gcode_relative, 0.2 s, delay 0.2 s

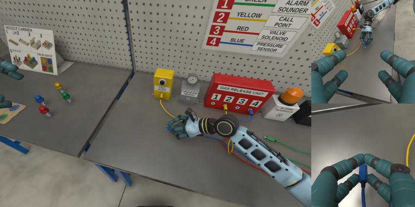R 449 -76 946, 33 75 -57, 90 -44 -5, 0, tips 19 -3 130, 19 7 131, -19 12 131, -19 -12 131. L 340 307 1280, 18 -87 -46, -93 0 -36, 51, tips 19 33 131, 19 -33 131, -19 -33 131, -19 33 131. Base. Head 0 48. Camera 131 1 1456, 67 0 -74, 0 -100 0

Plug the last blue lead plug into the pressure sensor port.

T1 G91 G1 X13.8 Y-8.7 Z1.1 A-1.9 B0.3 C-8.0 S0.0
T2 G91 G1 X0.0 Y0.0 Z0.0 A0.0 B0.0 C0.0 S50.8
